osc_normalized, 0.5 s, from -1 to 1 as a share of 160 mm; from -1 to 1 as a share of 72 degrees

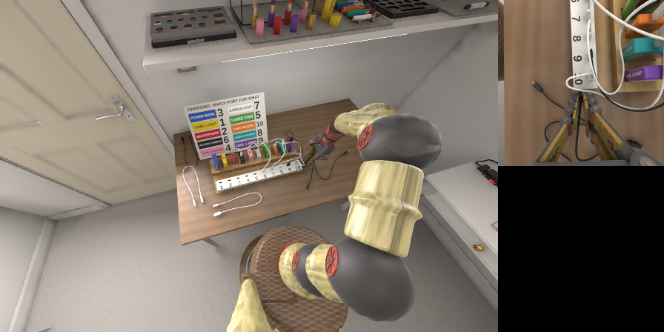R 516 -121 59, -8 23 -97, 96 28 -1, 9. Base. Camera 45 189 822, 51 0 -86, 1 -100 0

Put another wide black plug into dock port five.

[-0.007, 0.000, 0.001, 0.028, 0.010, 0.001, 1.00, 0.000, 0.000, 0.000]
